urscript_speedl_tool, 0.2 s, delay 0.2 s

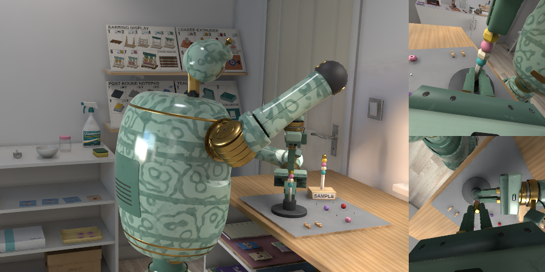R 298 421 1696, 0 100 0, 11 0 99, 13. L 302 520 1698, -14 34 -93, -99 1 15, 11. Base. Camera 590, 1 19 98, 100 -3 0

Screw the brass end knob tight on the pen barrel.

speedl(in_tool([0.002, 0.003, 0.000, -0.04, 0.00, 0.98]), a=5) # right
rq_move(254) # right
speedl(in_tool([0.000, 0.000, 0.000, 0.00, 0.00, 0.00]), a=5) # left
rq_move(255) # left
set_base([0.000, 0.000, 0.00])
